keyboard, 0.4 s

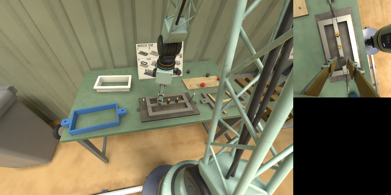R 92 537 486, -1 100 1, -19 1 -98, 46. Base. Head -11 48. Camera 648, 0 74 67, 100 0 0

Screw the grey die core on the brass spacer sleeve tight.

> q35
